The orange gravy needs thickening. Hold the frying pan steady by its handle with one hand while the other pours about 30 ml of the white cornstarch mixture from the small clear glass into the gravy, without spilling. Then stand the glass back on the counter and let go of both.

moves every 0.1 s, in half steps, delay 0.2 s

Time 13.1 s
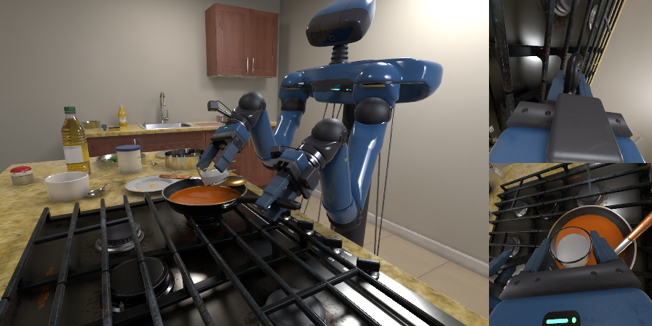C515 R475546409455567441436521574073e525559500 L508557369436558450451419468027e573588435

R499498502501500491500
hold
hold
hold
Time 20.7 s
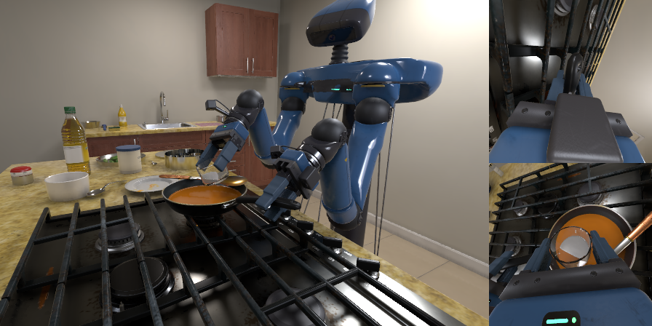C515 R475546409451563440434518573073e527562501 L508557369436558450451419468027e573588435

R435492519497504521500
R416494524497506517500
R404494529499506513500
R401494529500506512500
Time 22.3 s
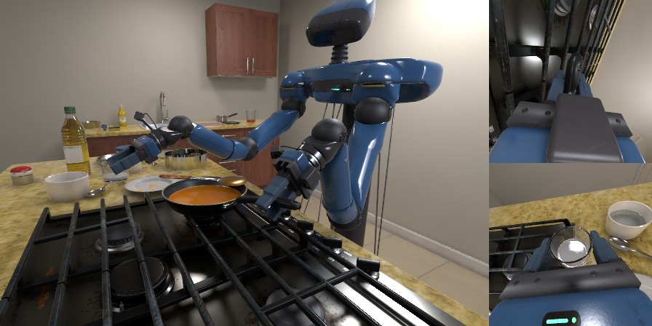C515 R400552431424542450445499583073e497553514 L508557369436558450451419468027e573588435

R478560506
R492560502
R500550500
R502536501
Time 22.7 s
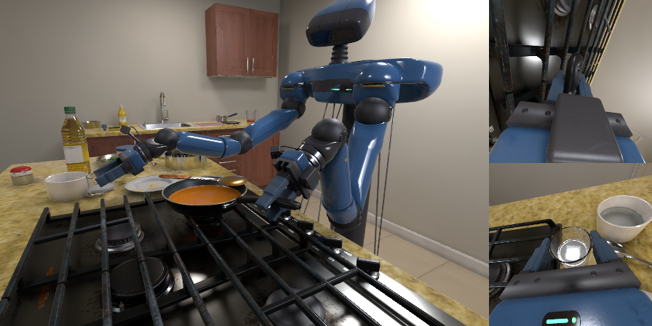C515 R389563434423542452447500585073e493548516 L508557369436558450451419468027e573588435

R503520499
R503510499
hold
R500500500
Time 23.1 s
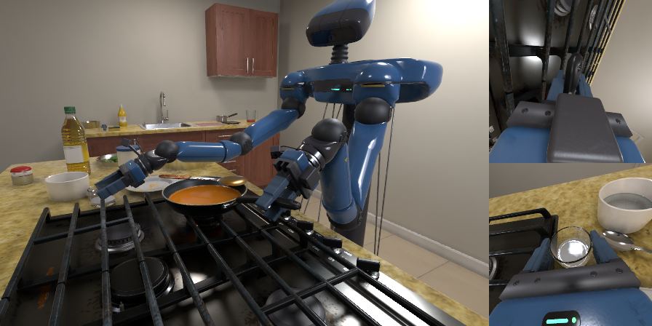C515 R389571434423542452447500585073e493549517 L508557369436558450451419468027e573588435

hold
hold
R500502500500500500515 L500500500500500500531
hold
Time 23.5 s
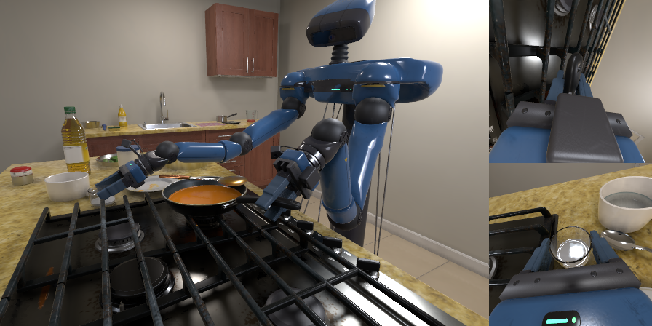C515 R389572434423542452447500585073e493549517 L508557369436558450451419468027e573588435

hold
hold
hold
hold
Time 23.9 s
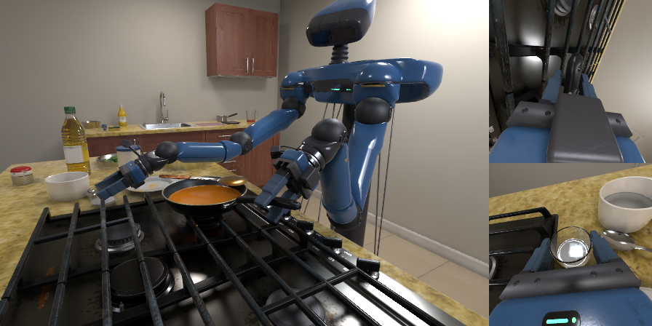C515 R389572434423542452447500585077e493549517 L508557369436558450451419468046e573588435

R505494503 L502496504
R511488509 L508492507
R521478515 L516484512
R536464522501502498500 L525474520
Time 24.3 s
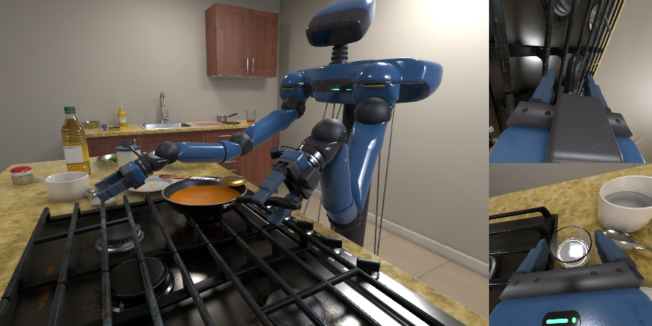C515 R389572434423542452447500585088e493550517 L508557369436558450451419468058e573588435

R546452528502504497500 L535468528499500502500
R552442533503504495500 L542462532495502504500
R552436533504506493500 L543462530493502508500
R551436532504506493500 L537466527492502509500
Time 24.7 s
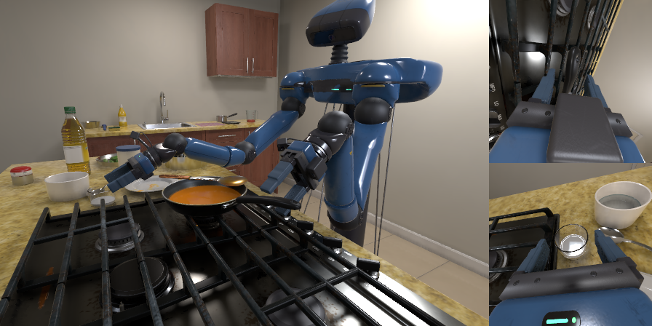C515 R398563440423544454448500586088e499563520 L514551375435557450452418469058e574588434

R542446527504506493500 L529474522490502508500
R528462519 L519482516494502506500
R514478511502502497500 L511490509496500502500
R504492505
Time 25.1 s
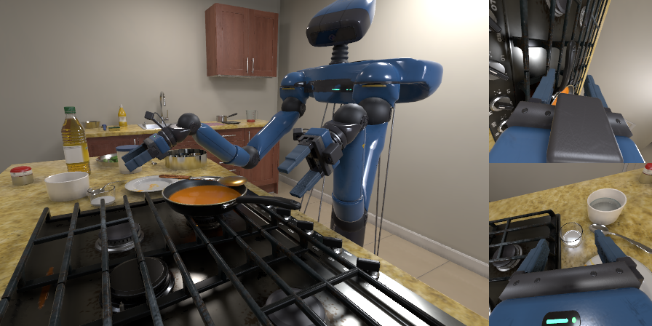C515 R408552446424548457451500587088e501564519 L521545380431550448456414474058e577590435

hold
hold
L500498500
hold
